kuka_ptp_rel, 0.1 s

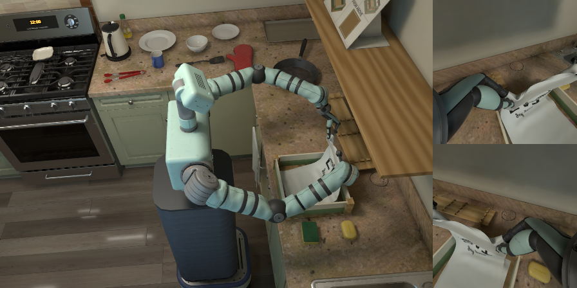R joints 56 16 -7 66 77 -102 71, 606 -91 1155, -24 59 -77, 95 0 -30, 0, tips 13 35 105, 18 42 105, 4 39 105. L joints 77 46 -73 68 117 -58 63, 604 110 1156, -25 -58 -77, -95 1 30, 0, tips 14 -35 105, 19 -43 106, 5 -40 105. Torso joints 421. Base. Camera 116 -968 2421, -2 65 -76, 100 -5 -7

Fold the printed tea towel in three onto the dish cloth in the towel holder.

R: PTP_REL {A1 0.43, A2 -0.11, A3 -0.08, A4 -1.15, A5 -0.31, A6 0.44, A7 -0.69}
R: GRIP(0.3)
L: PTP_REL {A1 0.05, A2 -0.65, A3 -0.03, A4 -1.05, A5 -0.03, A6 -0.26, A7 -0.57}
